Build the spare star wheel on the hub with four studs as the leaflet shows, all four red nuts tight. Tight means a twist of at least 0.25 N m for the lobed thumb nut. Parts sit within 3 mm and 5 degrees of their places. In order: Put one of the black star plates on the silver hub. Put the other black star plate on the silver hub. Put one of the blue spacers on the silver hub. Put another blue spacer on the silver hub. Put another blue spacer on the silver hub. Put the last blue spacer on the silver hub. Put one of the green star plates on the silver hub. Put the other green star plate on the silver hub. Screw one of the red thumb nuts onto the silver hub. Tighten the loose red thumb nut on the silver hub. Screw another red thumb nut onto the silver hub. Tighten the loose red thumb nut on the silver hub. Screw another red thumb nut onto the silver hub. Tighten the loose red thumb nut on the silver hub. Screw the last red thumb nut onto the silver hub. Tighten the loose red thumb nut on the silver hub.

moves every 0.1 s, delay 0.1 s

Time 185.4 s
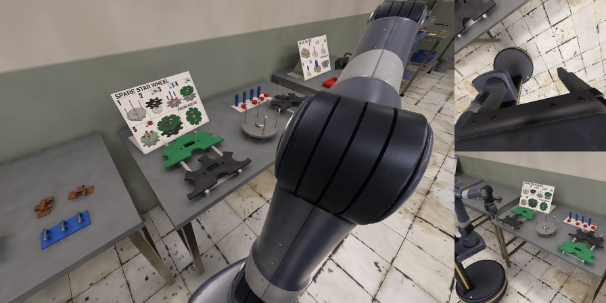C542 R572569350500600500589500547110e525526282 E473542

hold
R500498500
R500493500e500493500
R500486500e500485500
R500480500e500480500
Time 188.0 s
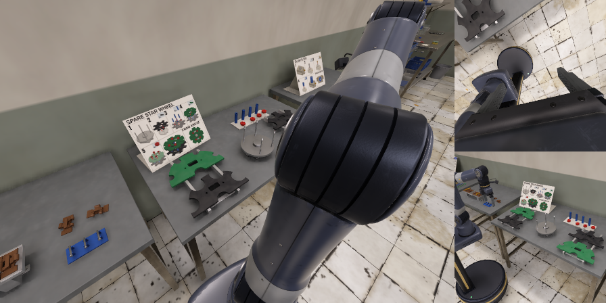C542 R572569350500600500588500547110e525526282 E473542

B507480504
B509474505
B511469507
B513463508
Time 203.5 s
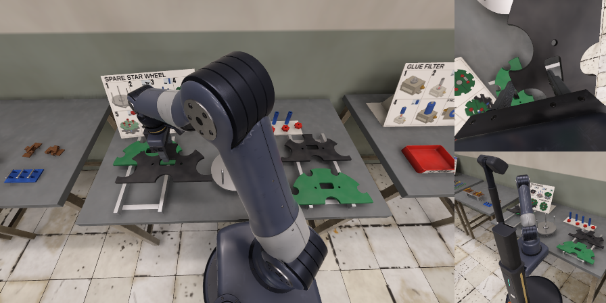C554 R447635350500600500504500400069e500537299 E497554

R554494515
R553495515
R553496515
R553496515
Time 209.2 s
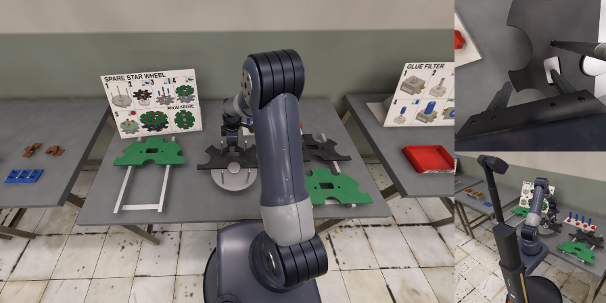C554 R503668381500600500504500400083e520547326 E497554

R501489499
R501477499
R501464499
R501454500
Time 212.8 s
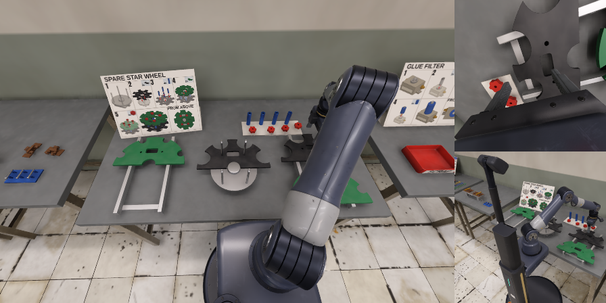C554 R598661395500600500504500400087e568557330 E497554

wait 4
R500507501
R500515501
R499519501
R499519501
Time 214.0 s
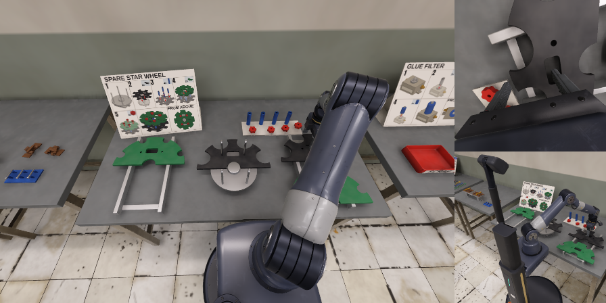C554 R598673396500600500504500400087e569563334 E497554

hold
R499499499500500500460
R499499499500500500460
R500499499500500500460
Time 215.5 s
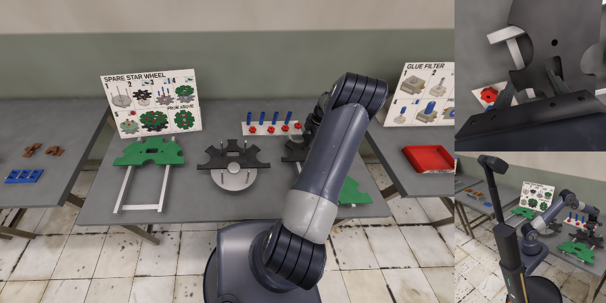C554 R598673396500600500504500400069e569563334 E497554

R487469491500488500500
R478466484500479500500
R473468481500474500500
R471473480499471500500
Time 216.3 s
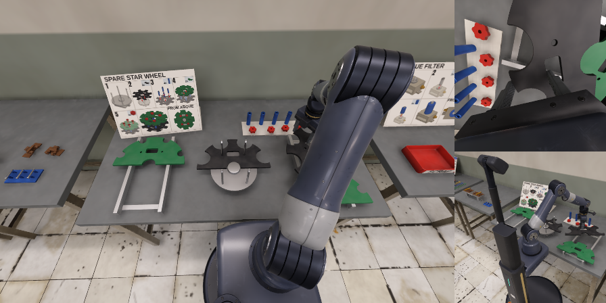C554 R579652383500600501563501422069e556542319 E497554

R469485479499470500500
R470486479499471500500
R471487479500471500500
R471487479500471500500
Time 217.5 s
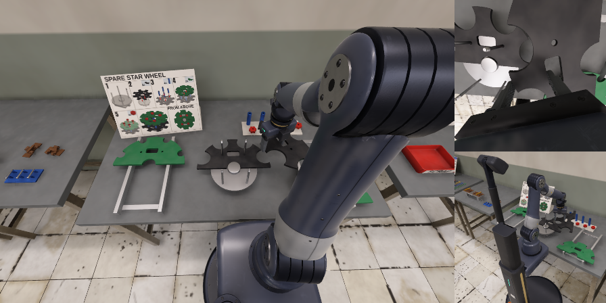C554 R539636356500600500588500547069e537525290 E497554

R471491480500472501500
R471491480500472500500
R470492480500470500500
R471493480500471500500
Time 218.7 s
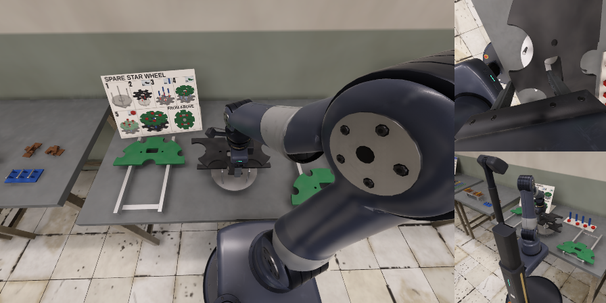C554 R507634334500600500496500600069e533522274 E497554

R500499500501500500500
R501499500
hold
hold
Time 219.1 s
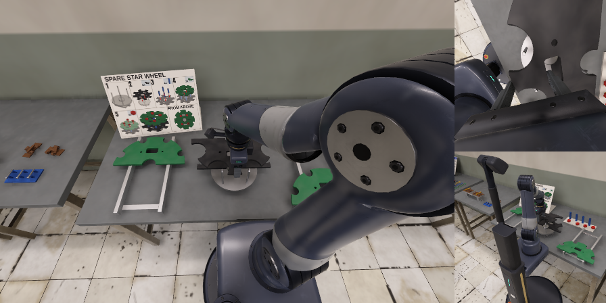C554 R507634334500600500496500600069e533522274 E497554

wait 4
R501500500
hold
R501499501
hold
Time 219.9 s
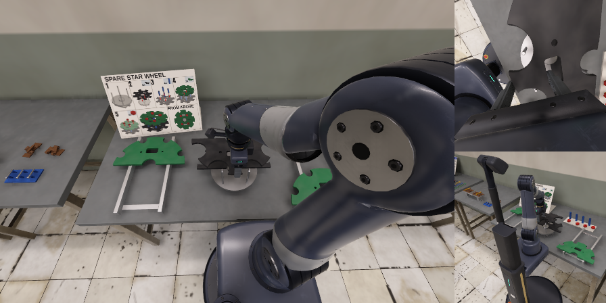C554 R507634334500600500496500600069e533522274 E497554

R501499500
hold
hold
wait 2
R502500491
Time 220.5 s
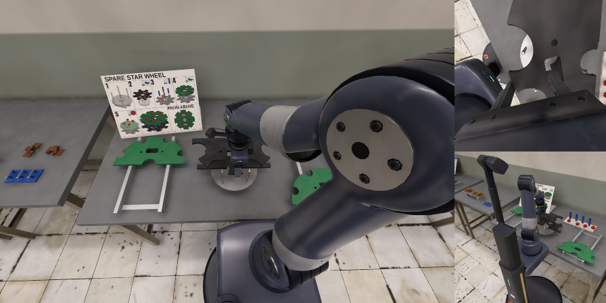C554 R507634334500600500496500600069e533522274 E497554

R503502481
R503502476
R503502476
R503504478
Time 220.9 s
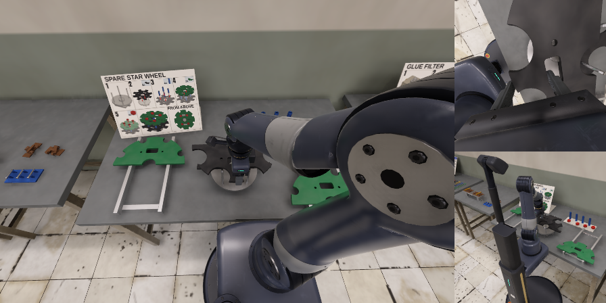C554 R508636325500600500496500600069e536522267 E497554

R503506483
R502507491
R501509497
R501509499
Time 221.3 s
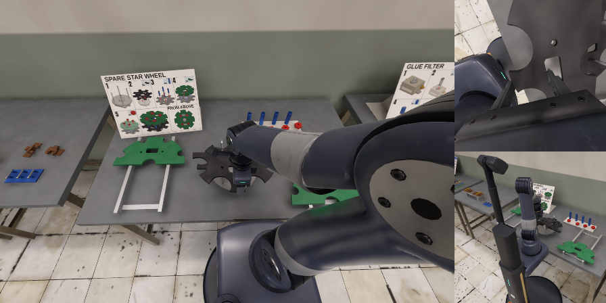C554 R509639320500600500496500600069e537522265 E497554

R501509500
R501509500
R500508500
R500504500
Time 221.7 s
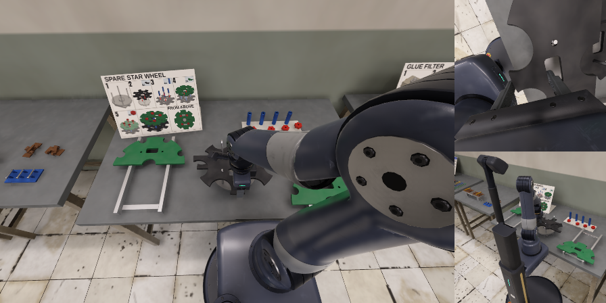C554 R509643320500600500496500600069e535522269 E497554

hold
hold
hold
R501509500
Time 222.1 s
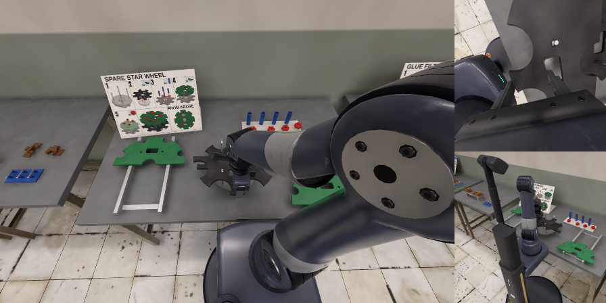C554 R509644320500600500496500600069e534522270 E497554

R501520500
R501529500
R501533500
R501534499
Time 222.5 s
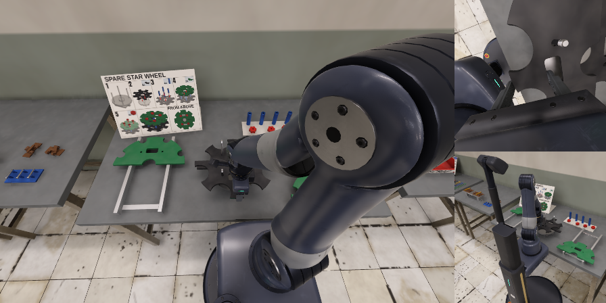C554 R509654320500600500496500600069e530523279 E497554

R501530499
R501523499
R501514499
R501506499
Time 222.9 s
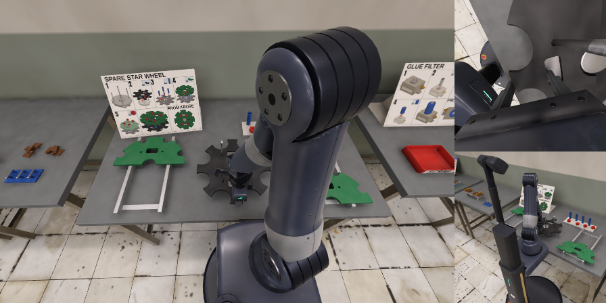C554 R509667320500600500496500600069e521529296 E497554

hold
hold
hold
R501499499500500500514
hold
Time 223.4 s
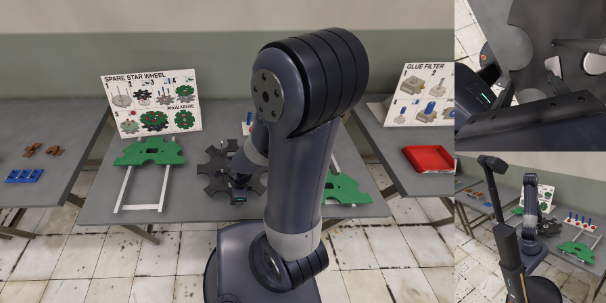C554 R509668320500600500496500600071e521529297 E497554

hold
hold
hold
hold
R500490500
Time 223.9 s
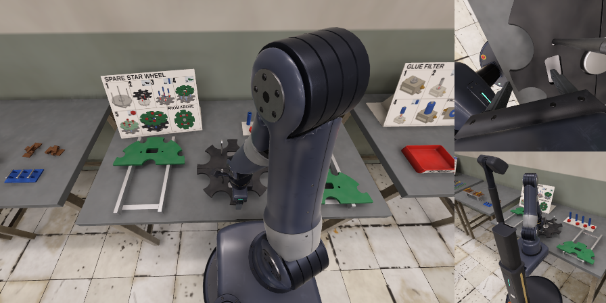C554 R509668320500600500496500600083e521529297 E497554

R500478501
R501466502500501500500
R502459506500503500500
R504457517501506501500
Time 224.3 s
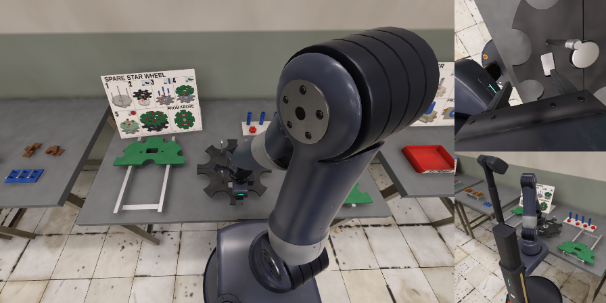C554 R509656320500600500497500600083e526525286 E497554

R506460529502510501500
R507467540503514501500
R508477546504517501463
R509483550504518501500
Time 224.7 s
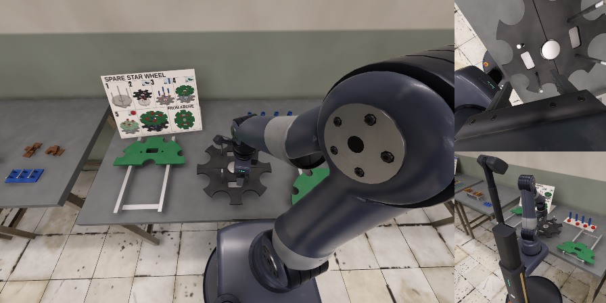C554 R511640334499600504515496599082e533522275 E497554

R510488551504518502500
R510491553505519502500
R510494552505519502500
R509496553505519503500
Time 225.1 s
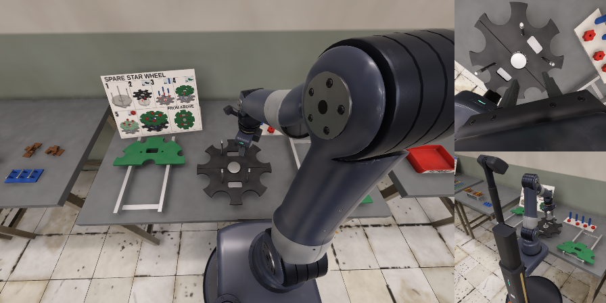C554 R515635357498599511542491590046e532524285 E497554

R509498552505519504500
R510500552505519504500
R510501552504519504500
R510502552504518504500
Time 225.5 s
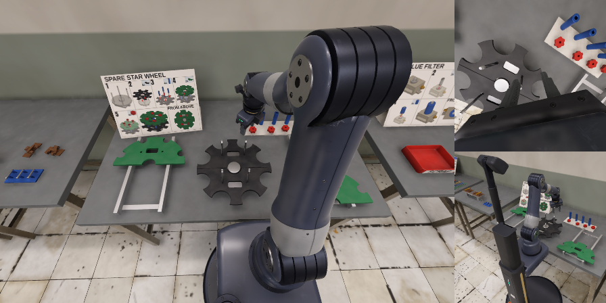C554 R519635381496598518567489573046e532528299 E497554

R510503551505518505500
R509505552505519505500
R509507551504518505500
R509511550504517506500
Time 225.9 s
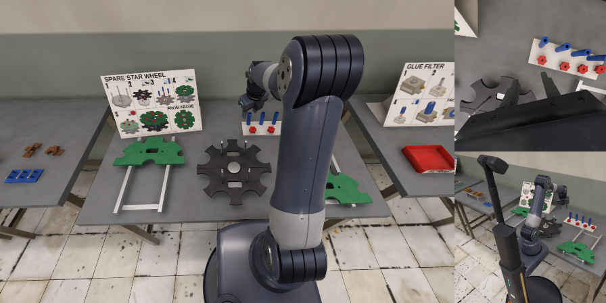C554 R523636404495597524586491551046e532536315 E497554

R509515549505517506500
R509521546505517506500
R507526539504514505500
R505529527503510504500
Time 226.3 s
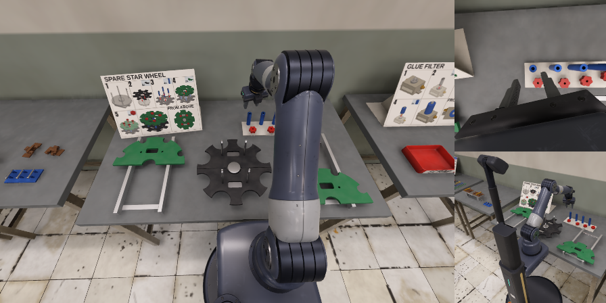C554 R526646427494595532597498525046e534552333 E497554

R503527515502506502500
R501517506501502501500
R500508501
R500503499
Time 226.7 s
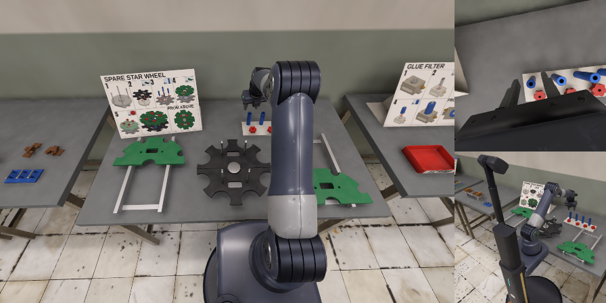C554 R527654431493594533598500520046e534558338 E497554

hold
hold
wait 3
R500499498
hold
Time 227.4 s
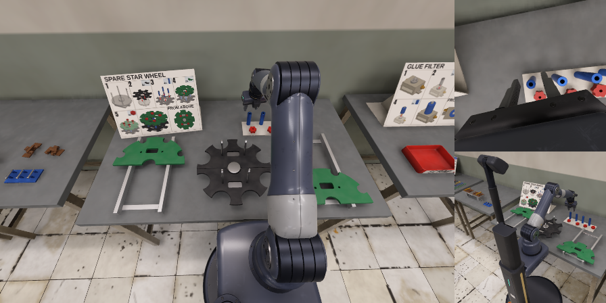C554 R527655431493594533598500520046e534558338 E497554

hold
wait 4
R499507498
R498517497
R498523497
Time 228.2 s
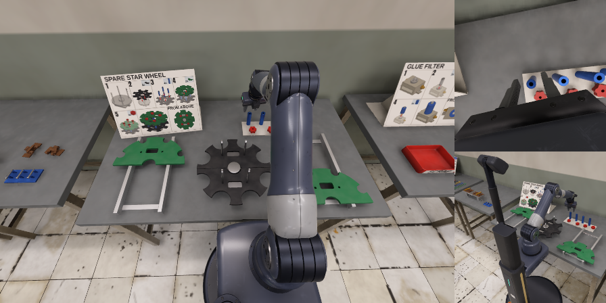C554 R526658430493594533598500520046e534559339 E497554

R500524498
R501520498
R501515499
R500508499
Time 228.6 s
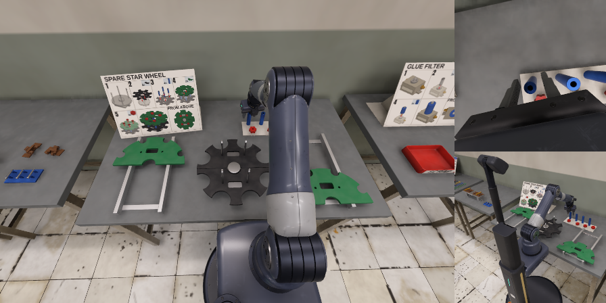C554 R526667430493594533598500520046e534563341 E497554

hold
hold
R501499499500500500460
R501499499500500500460
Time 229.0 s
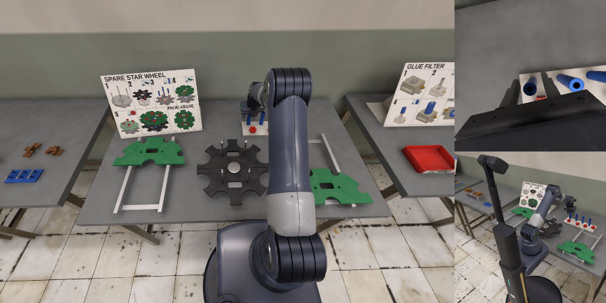C554 R526668430493594533598500520041e534564342 E497554

R501499499500500500460
hold
hold
hold
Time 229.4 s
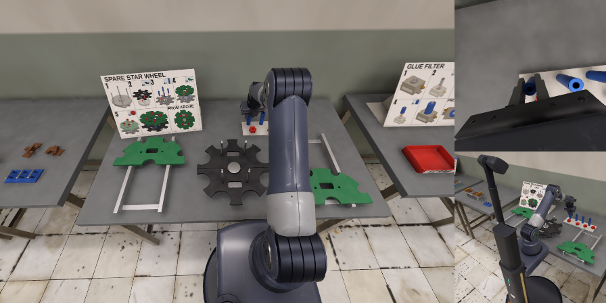C554 R526668430493594533598500520021e534564342 E497554

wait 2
R500489499
R500478498
R499468490
R497463479
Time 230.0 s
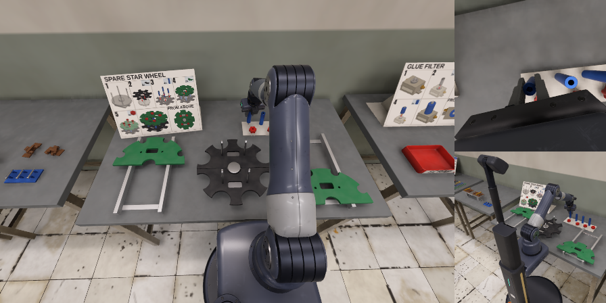C554 R526660428493594533598500520021e534558338 E497554

R495462468
R494466462
R494469458
R494471456
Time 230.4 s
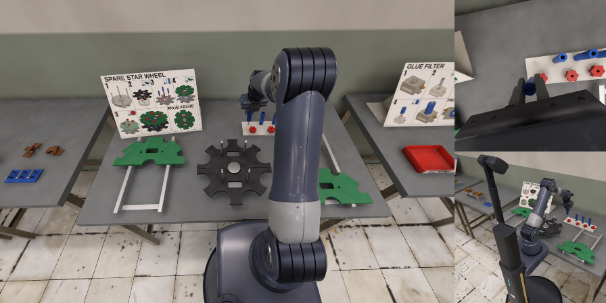C554 R524647415493594534598500520021e533546327 E497554

R493472455
R493473456
R493472455
R493472455
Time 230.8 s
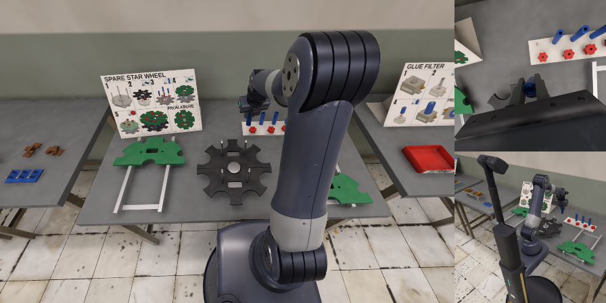C554 R521633393493594534598500520021e533531304 E497554

R494473456
R494475457
R494482463
R496490470
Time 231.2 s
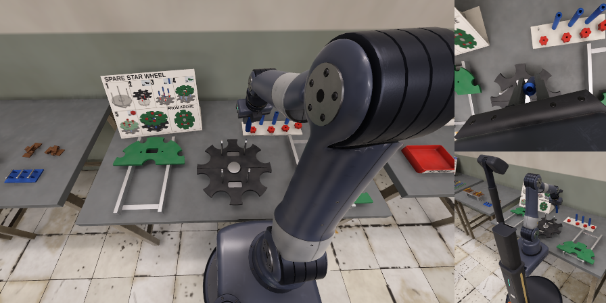C554 R518623377493594534598500520021e533525288 E497554

R498497483
R499501493
R500502499
hold
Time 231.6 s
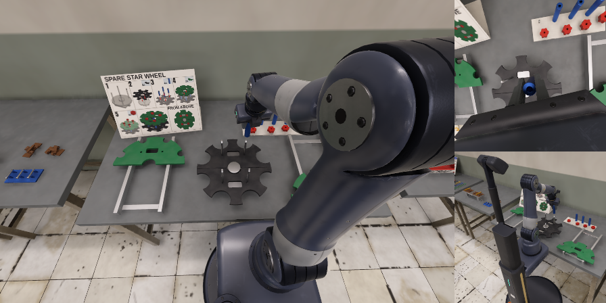C554 R517623370493594533598500520021e534523280 E497554

R501500500
hold
hold
hold
hold
R501500500
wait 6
R500506499
R500513499499500500500
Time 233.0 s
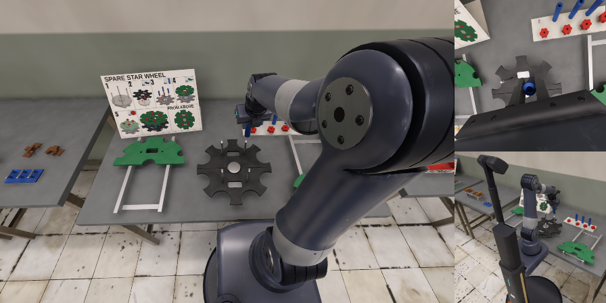C554 R518623371493594533598500520021e534523281 E497554

R500514500
R500511500
R500509499
R501508499
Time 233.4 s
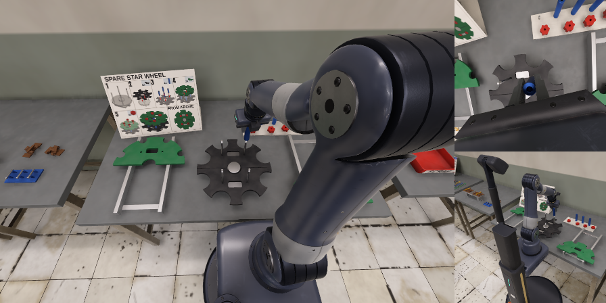C554 R517629371493594532598500520021e533524284 E497554

R501508499
R501508500
R501507500
R500506500
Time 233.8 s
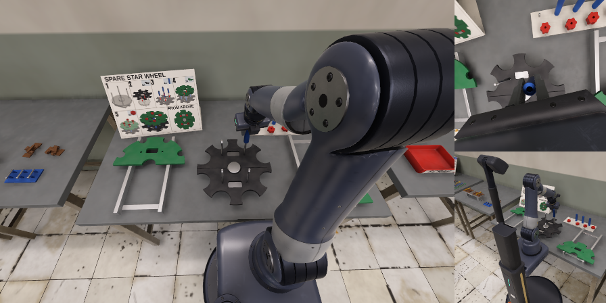C554 R517633371493594532598500520021e533524287 E497554

R500505499
hold
hold
R501503500
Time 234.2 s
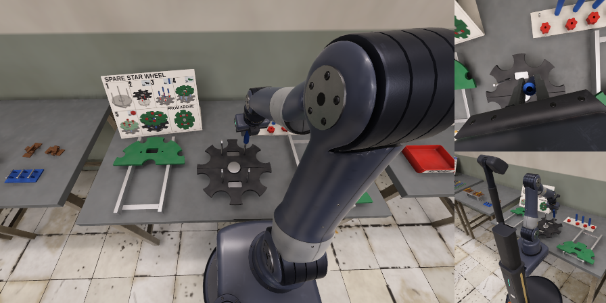C554 R517633371493594533598500520021e533525287 E497554

R501500499
R500500499499500500500
R501500498
R501500499
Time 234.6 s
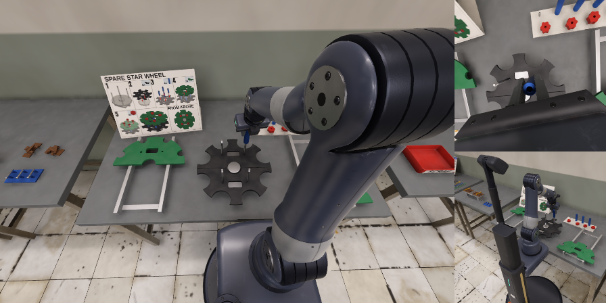C554 R517633371493594532598500520021e533525287 E497554

R502500499
R502500500
hold
R501500501
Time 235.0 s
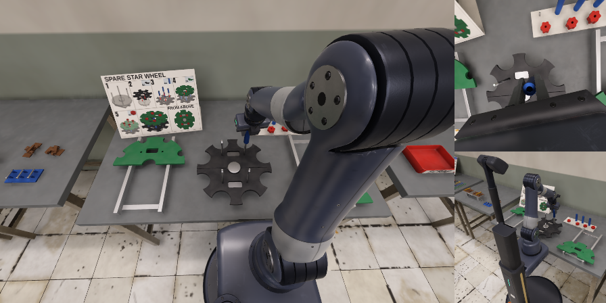C554 R518633371493594532598501520021e533525287 E497554

R500500501
R499500500
hold
R500500499
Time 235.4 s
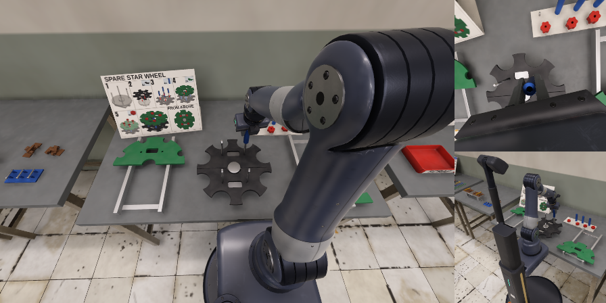C554 R517633371493595532598500520021e533525288 E497554

R501500498
hold
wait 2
R501500500
R501502500
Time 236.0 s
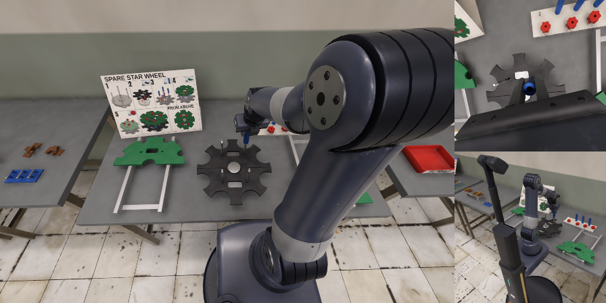C554 R517633371493594532598500520021e533525287 E497554

R501503500
hold
hold
hold
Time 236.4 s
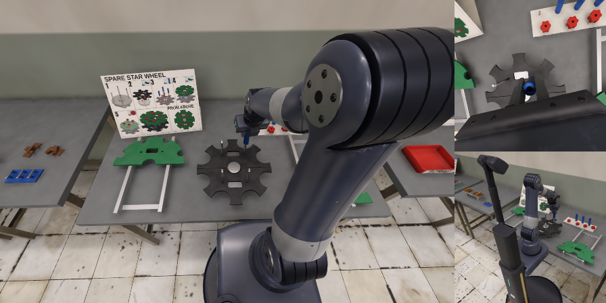C554 R517634371493595532598500520021e533525288 E497554

R501508499
R501518499
R501527499
R501532499
R501532499
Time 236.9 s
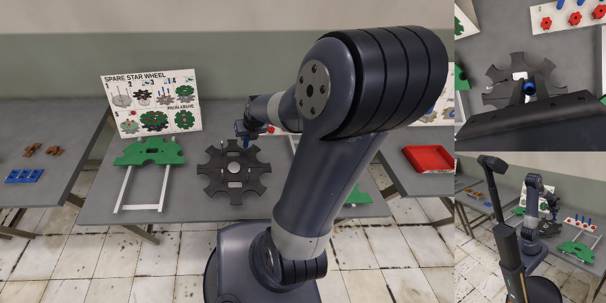C554 R517644371493594532598501520021e532527296 E497554

R501528499
R501520499
R501513499
R501506499
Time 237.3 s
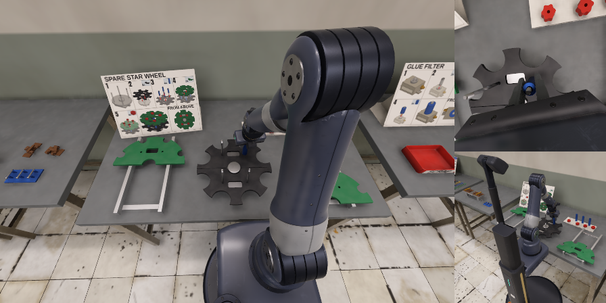C554 R517655371493594532598500520021e530531304 E497554

hold
hold
R501500499500500500519
hold
